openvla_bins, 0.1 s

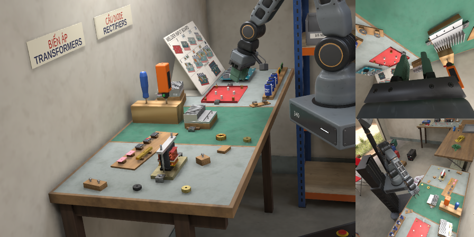R 222 -155 1824, -22 82 53, -67 27 -69, 29. Base. Camera 644, -10 -94 -33

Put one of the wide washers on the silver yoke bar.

140 129 145 125 147 132 79 128 128 128
